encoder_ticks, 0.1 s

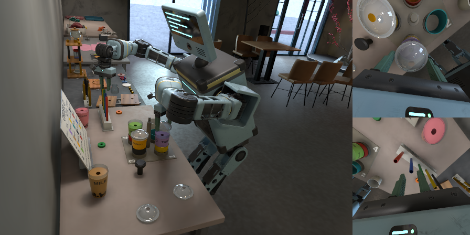R joints 136 48 -100 91 -77 94 -7, 541 -293 238, 0 0 -100, 76 -65 0, 31. L joints 130 26 -95 133 100 -82 47, 309 67 170, 0 -1 -100, -86 -51 1, 82. Torso joints 410. Base. Camera 715 1095 784, -37 -81 -46, -93 37 10
3592,2594,909,3087,1170,3115,1974,31,3526,2340,972,3562,3185,1112,2580,82,410,0,0,2048

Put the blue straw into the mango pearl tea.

3586,2596,907,3091,1167,3110,1975,31,3521,2339,967,3561,3177,1114,2581,81,410,0,0,2048
